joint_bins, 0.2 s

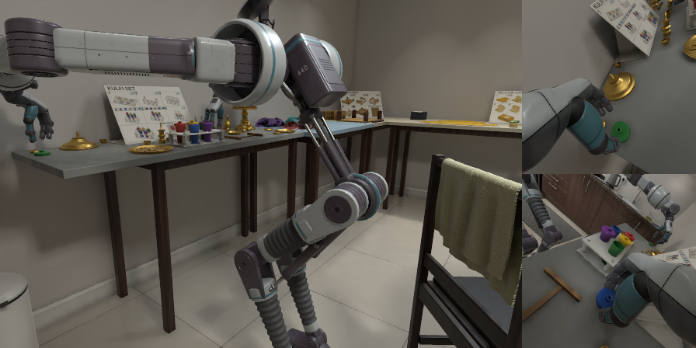R joints 141 57 -119 93 138 -65 -83, 706 -282 868, 0 2 -100, -20 98 2, 46, tips 22 23 153, 33 88 154, 9 89 154. L joints 129 63 -99 73 121 -57 -47, 843 486 894, 1 -1 -100, -68 74 -2, 60, tips 21 -18 153, 34 -98 155, 9 -98 155. Torso joints 325. Base. Camera -550 932 1047, 60 -77 -24, -79 -61 0

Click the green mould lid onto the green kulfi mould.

133 130 133 130 128 121 135 66 128 128 128 128 128 128 128 128 128 128 128 128 128 128 128 128 128 128 128 128 128 128 128 128 128 128 128 128 128 128
